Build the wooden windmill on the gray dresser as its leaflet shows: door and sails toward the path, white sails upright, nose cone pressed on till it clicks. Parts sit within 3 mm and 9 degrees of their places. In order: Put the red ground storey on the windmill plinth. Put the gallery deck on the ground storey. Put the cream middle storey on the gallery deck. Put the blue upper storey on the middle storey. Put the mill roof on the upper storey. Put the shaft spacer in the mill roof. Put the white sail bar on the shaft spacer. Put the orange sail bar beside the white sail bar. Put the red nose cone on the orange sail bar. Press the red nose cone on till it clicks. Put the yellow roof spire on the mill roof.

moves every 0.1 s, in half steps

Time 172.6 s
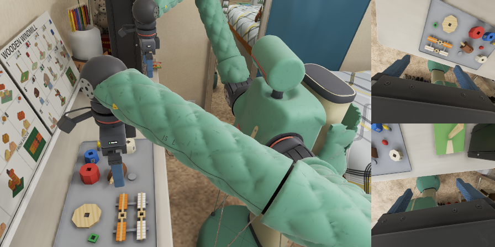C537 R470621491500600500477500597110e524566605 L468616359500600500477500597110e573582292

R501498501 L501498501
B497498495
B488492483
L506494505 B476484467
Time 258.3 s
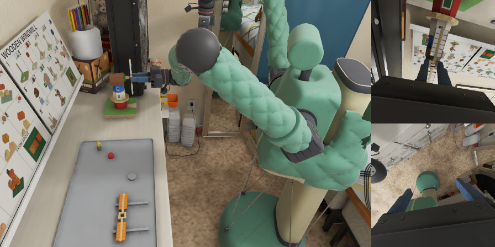C537 R527621568500600500515500599110e620566653 L448642511401500486514500401021e514569416

L490498496
L489498495
L487498496
L487498496
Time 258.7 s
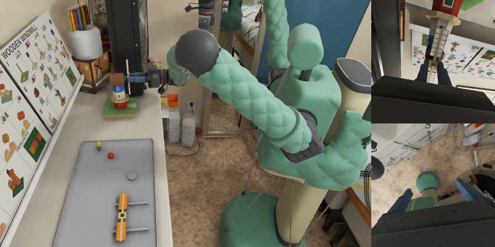C537 R527621568500600500515500599110e620566653 L445642511401500486514500401021e514570416

L491498495
L496498496
Le496502510
L500498497
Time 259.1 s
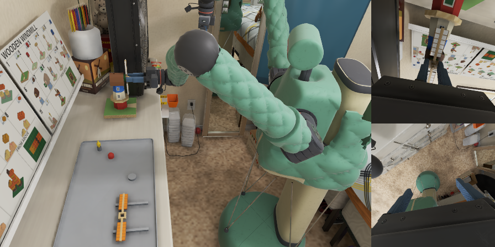C537 R527621568500600500515500599110e620566653 L443642511401499486514500401021e514570416

hold
hold
L503496497500500500511
hold
hold
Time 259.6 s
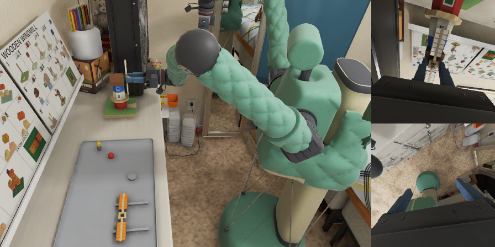C537 R527621568500600500515500599110e620566653 L443642511401500486514500401032e514570416

hold
hold
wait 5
L513496498
L527498501
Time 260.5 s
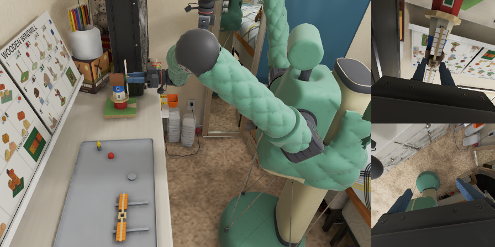C537 R527621568500600500515500599110e620566653 L445642511401500486514500401032e514569416

L547498500501498499500
L559498490506496497504
L548504460514492491500
L529512428521486484500e500518436
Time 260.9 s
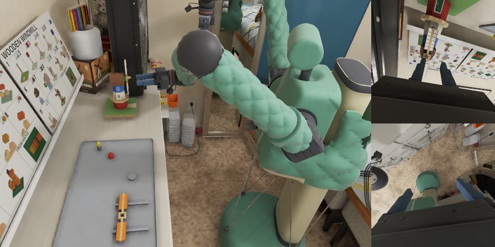C537 R527621568500600500515500599110e620566653 L455643506402506482518506402036e515569412

L513514410524482481500
L506514406526482481500
L503514409526482481500
L505514411524482481500e510534413
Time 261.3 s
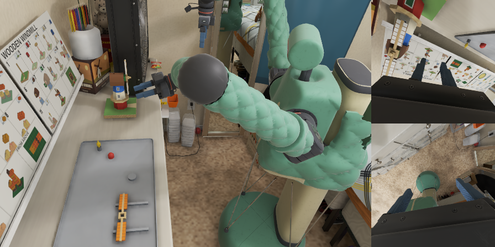C537 R527621567500600500515500599110e620566653 L456647486407525472533521408036e517576391

L505514414524482481500e515534415
L505514411525480479500e519542408
L506516409525480479500e521546407
L506516409526482481500e527548407
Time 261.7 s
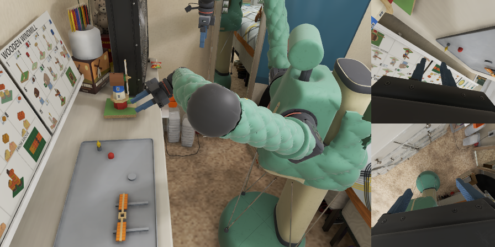C537 R527621568500600500515500599110e620567653 L457651467417544466549531419036e522583371

L505514411526482481500e530548410
L505514411526482481500e534554411
L506514415524482481500e536552418
L507514413525482479500e540554422
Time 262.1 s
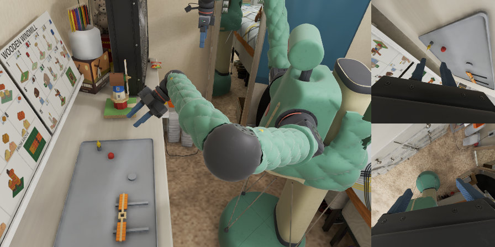C537 R527621567500600500515500599110e620566653 L458655448430562466565537433036e531594350

L508512416525482479500e543554425
L506512418525482482500e543558431
L508514416525482482500e545560432
L508512419524482481500e542556441
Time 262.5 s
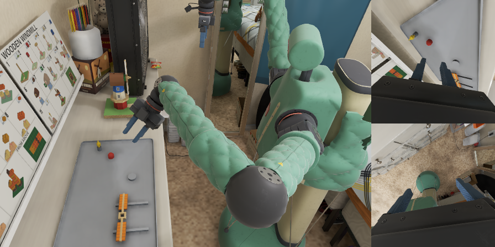C537 R527621567500600500515500599110e620567653 L458658432442576470576538448036e542607333

L508512416525482479500e545558444
L508512419525482479500e544558451
L508510419524482481500e543556455
L506510421524482481500e541554459
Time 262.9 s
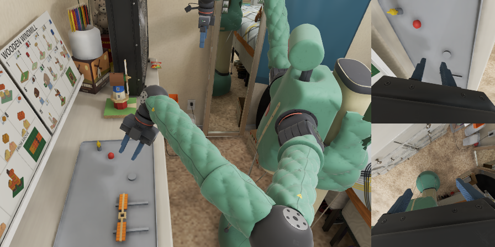C537 R527621567500600500515500599110e620566653 L460661411460590481589533468036e554620320

L508510422524482481500e541548465
L508512419525480479500
L508508422526482481500
L506508423525482482500
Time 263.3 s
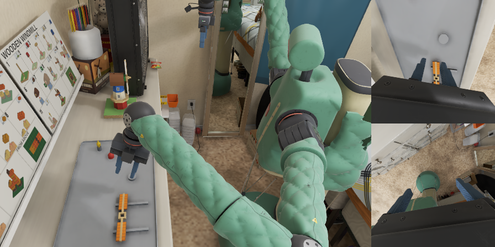C537 R527621567500600500515500599110e620567653 L461664393476597495596523487036e564632312

L508508422524482481500
L508508422524482481500
L506508423524482481500
L506508426522484482500e524522489
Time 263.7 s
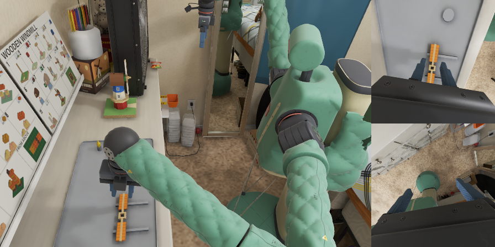C537 R527621567500600500515500599110e620567653 L462667377489599509599511502036e572643308

L505514439519486485500
L504518455515488487500
L504522476508492491500
L504518493503496497500
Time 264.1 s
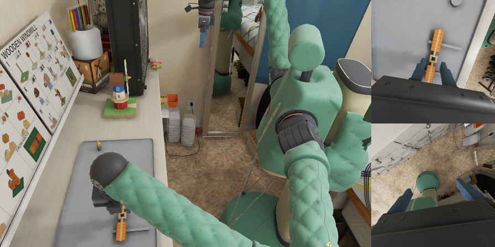C537 R527621567500600500515500599110e620567654 L462672366498598521599500512036e576647306

L503510500
L501500501500500500500
hold
L503496503
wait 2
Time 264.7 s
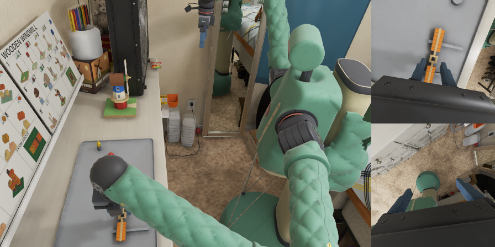C537 R527621567500600500515500599110e620567653 L462673366498598521599500512036e576648306

L502496504
L502496507
hold
hold
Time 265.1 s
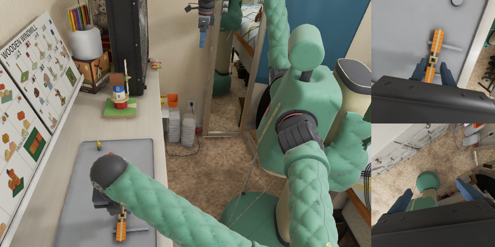C537 R527621567500600500515500599110e620567653 L462673367498598521599500512036e576647306

hold
L503502503
L503510506
L503520508
L503522508
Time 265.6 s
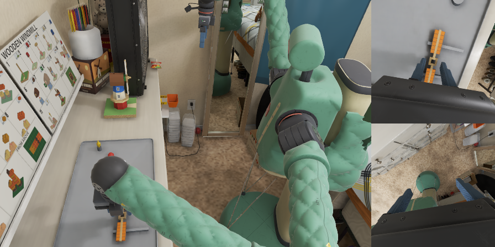C537 R527621567500600500515500599110e620567653 L462676368498598521599500512036e576648306

L503518506
L502510504
L502504504
hold
